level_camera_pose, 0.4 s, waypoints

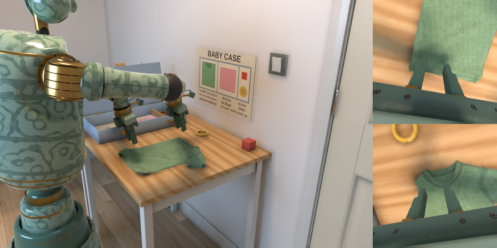R -24 499 1261, 20 97 15, 58 0 -82, 33. L -221 500 1125, 18 98 13, 56 1 -83, 33. Base. Camera 592, 0 36 93, 100 0 0
R494625565520597515558500418033 L445625531518598513556501417033 B500500500

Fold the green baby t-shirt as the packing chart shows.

R503631552514598511558500418036 L451632516515598510556500417036
